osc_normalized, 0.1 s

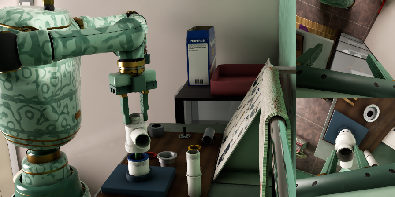R 447 -403 198, 0 0 -100, 83 55 0, 40. L 364 191 153, 0 0 -100, 0 100 0, 110. Base. Camera 634 -1375 514, -15 95 -26, 99 14 -6

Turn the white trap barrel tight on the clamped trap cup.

[-0.001, 0.002, -0.005, 0.000, 0.000, -0.021, 0.44, 0.000, 0.000, 0.000, 0.000, 0.000, 0.000, -1.00, 0.000, 0.000, 0.000]
